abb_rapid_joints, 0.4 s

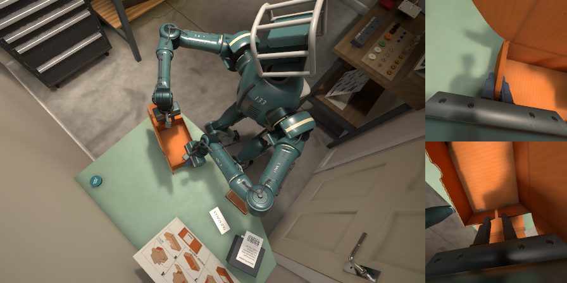R joints 96 33 -93 100 94 -88 -21, 456 -108 74, 2 0 -100, 100 -3 2, 24. L joints 101 33 -113 122 53 -72 97, 468 103 34, 56 -1 -83, -2 -100 -1, 9. Torso joints 286. Base. Camera 517 336 981, -22 -27 -94, -90 43 8
T_ROB_R: MoveAbsJ [95.5,32.6,-93.4,100.1,93.9,-88.2,-21.1], vmax, fine, tool0;
T_ROB_R: g_MoveTo 24.4;
T_ROB_L: MoveAbsJ [101.4,33.5,-113.5,121.6,53.4,-71.5,97.0], vmax, fine, tool0;
T_ROB_L: g_MoveTo 9.3;
Set_torso [286.1];
Set_base [0.0,0.0,0.0];

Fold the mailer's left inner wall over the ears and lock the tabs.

T_ROB_R: MoveAbsJ [94.2,32.5,-94.4,99.4,93.0,-87.3,-21.7], vmax, fine, tool0;
T_ROB_R: g_MoveTo 25.6;
T_ROB_L: MoveAbsJ [97.8,32.9,-114.8,120.1,49.2,-69.9,98.3], vmax, fine, tool0;
T_ROB_L: g_MoveTo 8.3;
Set_torso [284.7];
